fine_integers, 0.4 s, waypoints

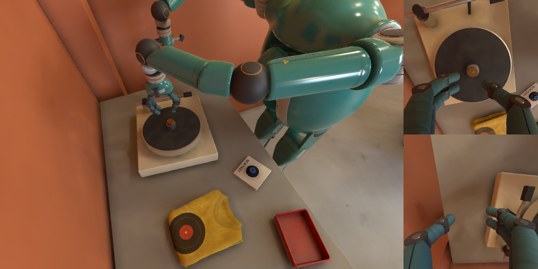R 421 -401 923, -1 -1 -100, 0 100 -1, 56, tips 0 -37 146, 12 36 147, -12 36 147. L 527 -90 937, -2 -6 -100, -91 40 -1, 39, tips 0 28 146, 12 -28 147, -12 -28 147. Base. Camera 573 471 1447, -19 -60 -78, -93 37 -5
42148,-40081,92279,25,-31333,164,5559,0,-3717,14565,1152,3552,14677,-1151,3552,14677,52742,-9004,93711,16858,-25865,656,3895,0,2835,14592,1152,-2770,14670,-1152,-2771,14670,0,0,0

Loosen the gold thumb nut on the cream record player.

42160,-40082,92266,23,-31334,165,5632,0,-3709,14570,1151,3590,14681,-1151,3590,14681,52290,-9971,92689,15422,-27331,85,3958,0,2863,14598,1151,-2817,14701,-1152,-2818,14701,-3,-9,-1
